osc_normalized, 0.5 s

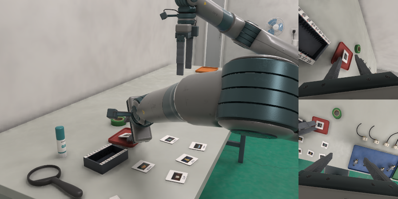R 650 -155 1016, 0 0 -100, 0 -100 0, 128. L 775 91 844, 51 -65 -56, 35 -44 83, 54. Camera 426 851 1207, 33 -90 -29, -94 -34 0

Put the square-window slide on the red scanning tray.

[0.000, 0.000, 0.000, 0.000, 0.000, 0.000, -1.00, -0.141, 0.184, 0.284, 0.000, 0.000, 0.000, 0.16]
